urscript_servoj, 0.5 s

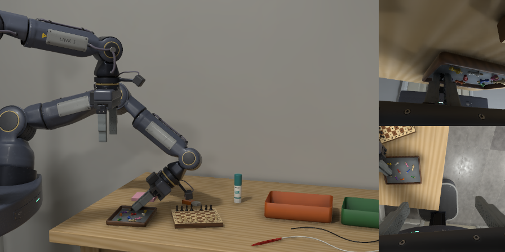R joints -29 22 -3 89 -17 78 31, 436 -92 1088, 0 0 -100, 0 -100 0, 110. L joints 0 74 0 54 -4 100 22, 469 132 820, -74 -16 -66, 22 -98 0, 6. Torso joints 509. Camera 787 -1585 1347, -9 98 -15, 100 9 0
servoj([-0.5095, 0.3884, -0.0534, 1.5547, -0.2991, 1.3678, 0.5444]) # right
rq_move(0) # right
servoj([0.0002, 1.2907, -0.0003, 0.9397, -0.0749, 1.7410, 0.3915]) # left
rq_move(240) # left
set_torso([0.509])

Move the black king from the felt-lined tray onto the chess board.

servoj([-0.0649, 1.1200, -0.0150, 1.1319, -0.1229, 1.5143, 0.4199]) # left
rq_move(239) # left
